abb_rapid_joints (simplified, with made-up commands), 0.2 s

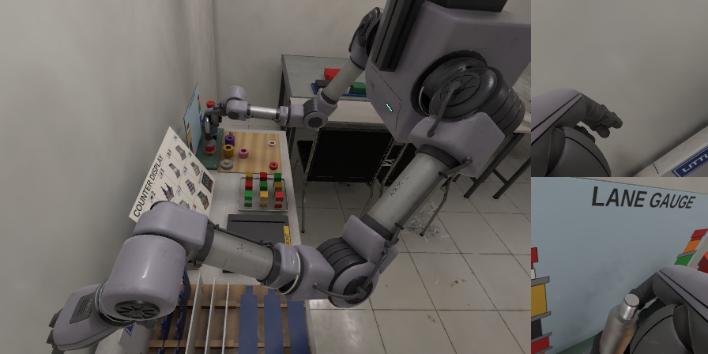R joints 15 14 79 -4 -57 60, 584 -415 960, 25 23 -94, 63 -78 -2, 19, tips 14 21 124, 22 65 125, 5 45 63, -12 43 56, -28 40 50. L joints 33 27 88 29 -84 -1, 615 441 1146, 0 -2 -100, -100 1 0, 96, tips 15 12 123, 26 -105 124, 5 -106 125, -16 -106 122, -40 -102 103. Torso joints 625. Base. Camera 402 605 1633, -7 -73 -68, -100 3 7
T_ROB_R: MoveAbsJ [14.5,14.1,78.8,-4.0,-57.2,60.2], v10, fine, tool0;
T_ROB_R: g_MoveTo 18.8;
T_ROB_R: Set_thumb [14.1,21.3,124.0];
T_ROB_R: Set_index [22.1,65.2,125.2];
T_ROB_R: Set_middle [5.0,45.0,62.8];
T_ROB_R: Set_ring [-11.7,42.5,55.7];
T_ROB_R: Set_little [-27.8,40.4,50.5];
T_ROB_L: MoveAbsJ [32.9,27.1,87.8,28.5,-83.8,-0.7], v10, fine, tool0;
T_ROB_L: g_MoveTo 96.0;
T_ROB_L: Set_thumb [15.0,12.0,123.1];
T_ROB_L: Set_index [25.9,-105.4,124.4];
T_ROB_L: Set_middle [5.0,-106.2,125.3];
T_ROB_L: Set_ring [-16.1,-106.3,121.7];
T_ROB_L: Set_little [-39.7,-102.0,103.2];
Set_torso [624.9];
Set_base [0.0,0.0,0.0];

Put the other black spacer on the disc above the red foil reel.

T_ROB_R: MoveAbsJ [14.6,13.5,75.2,-5.1,-53.5,60.9], v100, fine, tool0;
T_ROB_R: g_MoveTo 3.4;
T_ROB_R: Set_thumb [16.5,34.8,121.3];
T_ROB_R: Set_index [21.1,52.7,121.5];
T_ROB_R: Set_middle [5.0,45.1,62.8];
T_ROB_R: Set_ring [-11.6,42.6,55.6];
T_ROB_R: Set_little [-27.4,39.7,51.1];
Set_base [0.1,-0.1,0.0];
